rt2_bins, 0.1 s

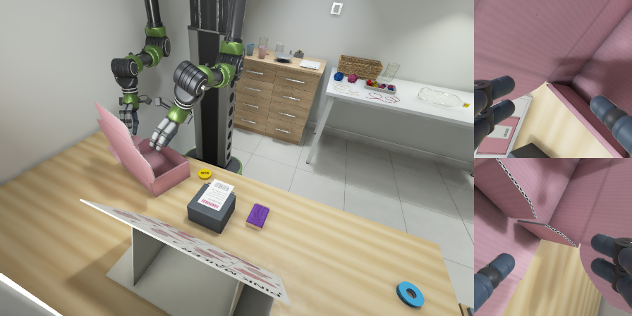R 493 -57 118, 65 41 -64, 56 30 77, 66, tips 0 -42 145, 12 41 147, -12 41 146. L 591 183 186, 59 -27 -76, -80 -29 -53, 65, tips 0 42 145, 12 -41 147, -12 -41 147. Base. Camera 1028 607 619, -72 -26 -64, -39 92 7

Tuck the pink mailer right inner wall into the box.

0 123 112 117 126 129 126 121 128 128 128 128 128 128 128 128 128 127 124 132 137 118 101 121 128 128 128 128 128 128 128 128 128 128 128 128
